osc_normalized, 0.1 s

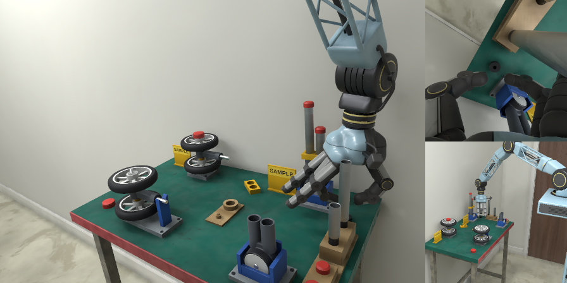R 778 -255 47, -4 7 -100, -49 87 8, 29, tips 0 -27 158, 30 122 159, 0 25 160, -30 125 157. Camera 163 -387 420, 74 58 -33, 59 -80 -11

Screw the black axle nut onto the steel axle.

[-0.002, 0.001, -0.019, 0.000, 0.000, 0.000, 0.62, 0.000, 0.000, 0.000, 0.000, 0.000, 0.000, 0.000, 0.000, 0.000, 0.000, 0.000, 0.000]
